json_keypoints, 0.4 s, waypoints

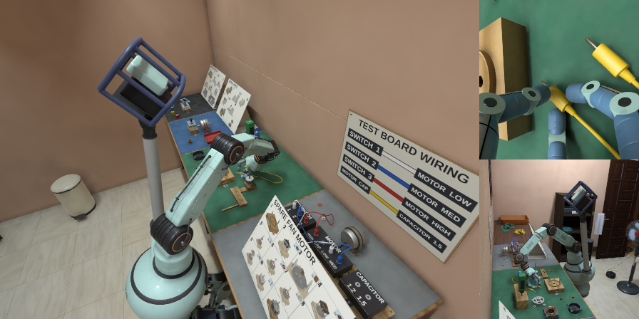R 351 409 17, -54 42 -73, 58 -44 -68, 19, tips 0 -18 146, 16 7 145, -16 7 145. Base. Camera 101 -639 899, 18 78 -59, 95 -29 -9
{"arm": {"points": [416.1, 358.5, 104.1, 339.8, 417.4, 29.9, 362.5, 400.0, 3.1], "thumb": [0.0, -18.3, 146.0], "index": [16.1, 7.0, 145.2], "middle": [-15.7, 6.5, 145.5]}, "base": [0.0, 0.0, 0.000]}

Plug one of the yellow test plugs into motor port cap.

{"arm": {"points": [415.1, 359.3, 100.4, 344.2, 413.9, 19.8, 355.8, 405.0, 6.1], "thumb": [0.0, -6.6, 140.3], "index": [1.1, 1.0, 138.3], "middle": [0.2, -0.3, 137.7]}}
